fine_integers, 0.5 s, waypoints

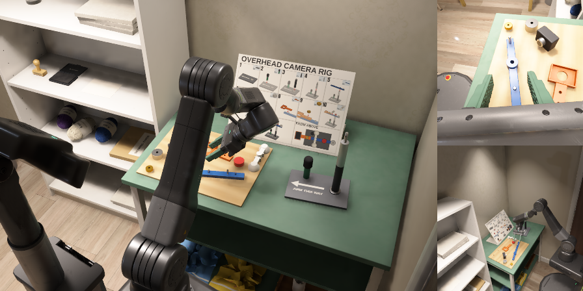R 534 173 128, -31 67 -67, 91 41 -1, 52. Camera -343 -483 1143, 60 43 -67, 56 -83 -3
53432,17292,12771,-12917,-19995,-5588,5221

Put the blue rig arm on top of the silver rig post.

50271,24794,8352,-12426,-19888,-5800,5221
